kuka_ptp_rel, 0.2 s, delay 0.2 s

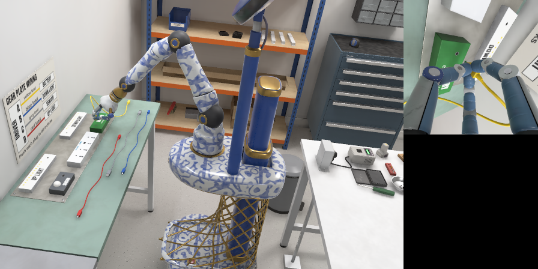R joints 37 31 24 114 -7 0 -6, 616 -120 934, 62 0 -78, 78 -12 62, 3, tips 0 -6 143, 10 3 144, -11 3 144. Torso joints 528. Base. Camera 44 1389 1895, 3 -84 -55, -99 -9 9

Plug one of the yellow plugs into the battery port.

PTP_REL {A1 3.88, A2 2.31, A3 3.98, A4 -1.42, A5 -1.39, A6 2.62, A7 -2.55}
GRIP(11.6)
